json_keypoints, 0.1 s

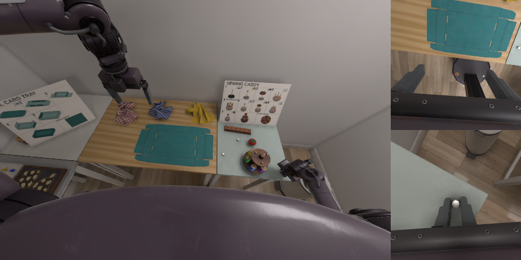R 345 -522 21, 17 -29 -94, -86 -51 0, 16. L 462 248 463, 0 0 -100, 0 -100 0, 110. Base. Camera 123 2 822, 52 3 -85, 5 -100 0
{"right": {"points": [323.8, -486.7, 133.8, 360.2, -512.6, 21.0, 329.2, -531.1, 21.0]}, "left": {"points": [462.5, 248.2, 583.1, 462.3, 183.2, 463.1, 462.2, 313.2, 463.1]}, "base": [0.0, 0.0, 0.000]}

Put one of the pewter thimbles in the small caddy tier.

{"right": {"points": [324.0, -486.0, 141.2, 353.6, -516.2, 28.5, 336.4, -526.5, 28.5]}, "base": [0.0, -0.1, 0.000]}
